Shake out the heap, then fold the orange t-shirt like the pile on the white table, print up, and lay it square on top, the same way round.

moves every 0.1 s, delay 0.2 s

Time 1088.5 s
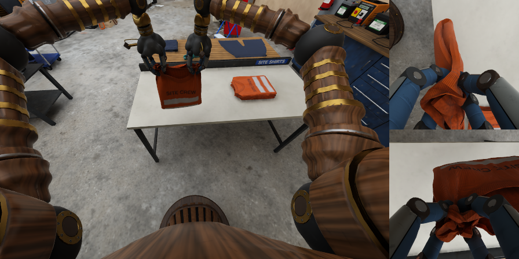C555 R501599417489599504425489565010t500489678i517501678m498518678r487503678e591541348 L453598413510599506424504565004t500510679i518498680m502486681r488501680e382532325 E495555

B504495501
B508490502
R502500500 B511485502
B515480502
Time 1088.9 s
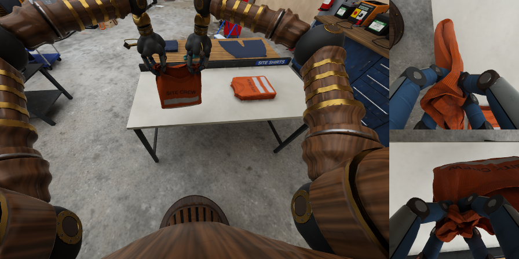C555 R502599418489599505425489565010t500489678i517501678m498518678r487503678e591541349 L453598414510599507424503565004t500510679i518498680m502486681r488501680e383532327 E495555

B518476502
B521473503
B523469504
B526465505
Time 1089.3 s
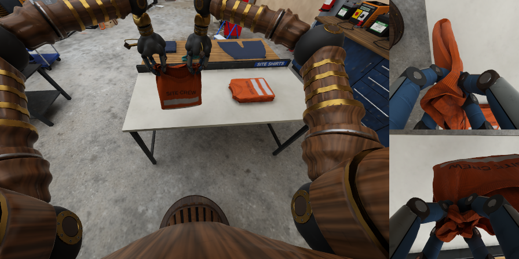C555 R502599418489599505425489565010t500489678i517501678m498518678r487503678e591541349 L453598414510599506424504565004t500510679i518498680m502486681r488501680e382532326 E495555

B529462505
B532459505
B534456505
B536453506
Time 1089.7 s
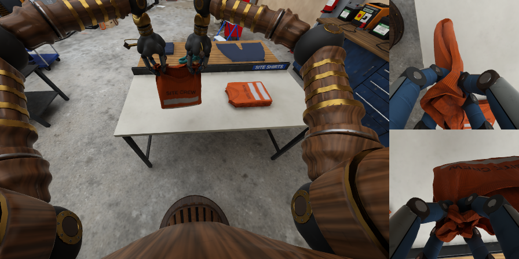C555 R501599418489599505425489565010t500489678i517501678m498518678r487503678e591541349 L453598414510599506424504565004t500510679i518498680m502486681r488501680e383532326 E495555

B537451506
B538450506
B539448507
B541447507
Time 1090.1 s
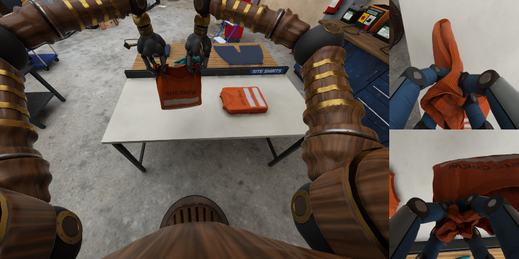C555 R501599418489599504425489565010t500489678i517501678m498518678r487503678e590541349 L453598414510599506424504565004t500509679i518498680m502486681r488501680e382532326 E495555

B541446507
B541446506
B541446507
B541447507
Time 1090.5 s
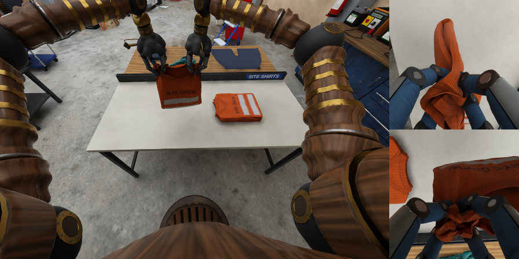C555 R501599418489599504425489565010t500489678i517501678m498518678r487503678e590541349 L453598414510599506424504565004t500509679i518498680m502486681r488501680e382532326 E495555

B540448507
B539449506
B538450506
B537452506
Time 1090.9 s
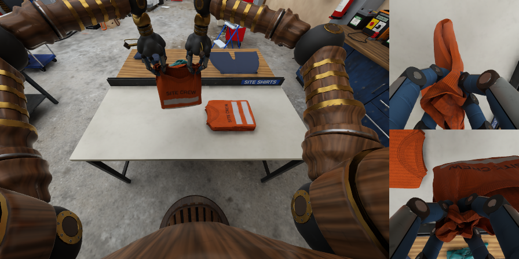C555 R501599417489599504425489565010t500489678i517501678m498518678r487503678e590541348 L453598413510599506424503565004t500509679i518498680m502486681r488501680e382532325 E495555

B535454506
B533457505
B530460505
B528463505
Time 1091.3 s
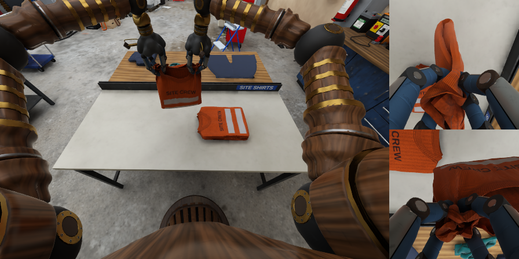C555 R501599417489599504425489565010t500489678i517501678m498518678r487503678e590541348 L453598413510599506424503565004t500509679i518498680m502486681r488501680e382532325 E495555

B525467504
B522471504
B519475503
B517478503
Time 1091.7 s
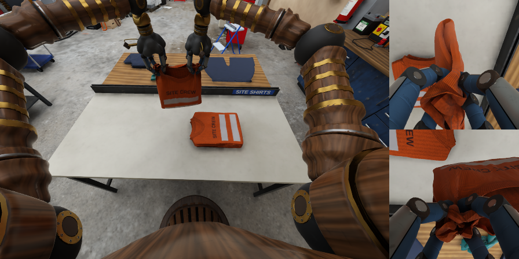C555 R501599417489599504425488565010t500489678i517501678m498518678r487503678e590541348 L453598413510599506424503565004t500509679i518498680m502486681r488501680e381532325 E495555

B513483502
B510487502
B506492501
hold
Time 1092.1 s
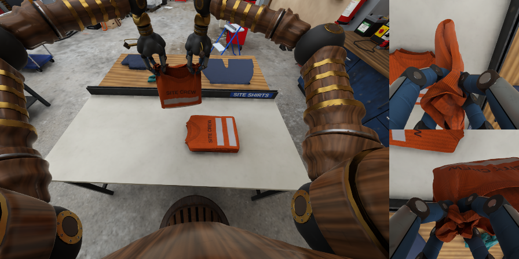C555 R501599417489599504425489565010t500489678i517501678m498518678r487503678e590541348 L453598413510599506424503565004t500509679i518498680m502486681r488501680e381532325 E495555

hold
hold
hold
hold
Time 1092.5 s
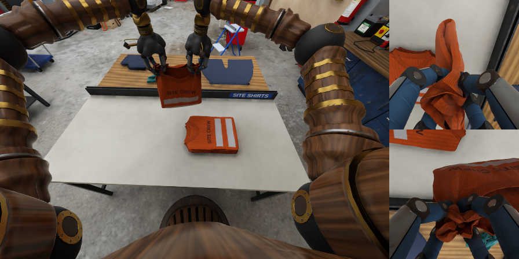C555 R501599417489599505425488565010t500489678i517501678m498518678r487503678e591541349 L453597413510599506424503565004t500509679i518498680m502486681r488501680e382532326 E495555

hold
hold
hold
hold
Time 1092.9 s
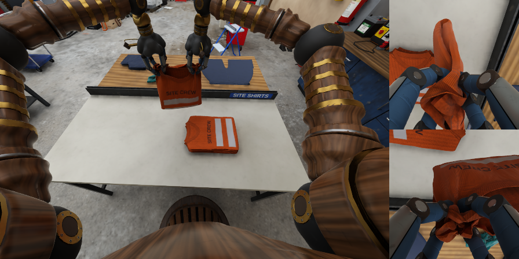C555 R501599417489599504425489565010t500489678i517501678m498518678r487503678e590541348 L453598413510599506424504565004t500509679i518498680m502486681r488501680e382532326 E495555

R500499498 L500499498
hold
hold
hold
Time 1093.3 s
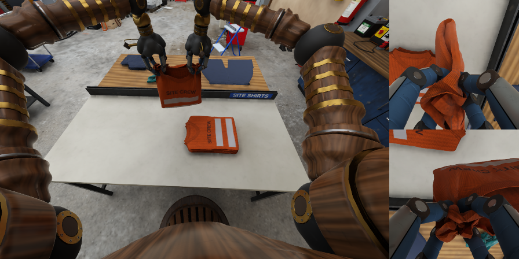C555 R501599417489599505425489565010t500489678i517501678m498518678r487503678e590541349 L453598413510599506424503565004t500509679i518498680m502486681r488501680e382532326 E495555

hold
hold
hold
hold
